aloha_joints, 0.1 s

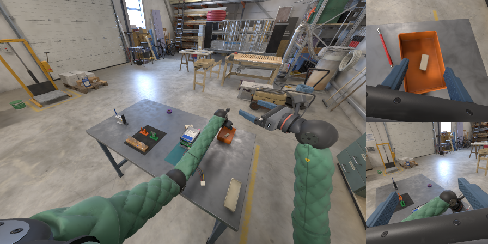R joints 18 22 3 142 -125 68 -9, 640 -193 504, 75 65 -7, 66 -75 10, 110. L joints 39 -12 -23 71 15 -72 166, 959 -198 139, 47 -41 -78, -66 -75 -1, 65. Torso joints 854. Camera 149 11 776, 77 15 -61, 18 -98 0
[0.677, -0.216, -0.409, 1.235, 0.253, -1.263, 2.905, 0.59, 0.312, 0.379, 0.055, 2.476, -2.189, 1.182, -0.155, 1.00, 0.854]

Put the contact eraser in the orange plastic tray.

[0.673, -0.213, -0.408, 1.261, 0.254, -1.285, 2.907, 0.59, 0.313, 0.379, 0.055, 2.476, -2.188, 1.182, -0.154, 1.00, 0.853]
